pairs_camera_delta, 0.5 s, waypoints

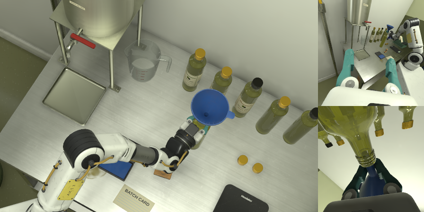R 148 27 1651, 65 -71 25, -76 -63 16, 10. L -718 6 1442, 91 -28 32, 37 88 -29, 72. Camera 2748, 7 -34 -94

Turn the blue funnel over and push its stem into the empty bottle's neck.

R: position x=-1 y=+1 z=+1 grip=+10 | L: position x=+0 y=+0 z=+0 rotation rx=+0.1 ry=+0.1 rz=+0.0
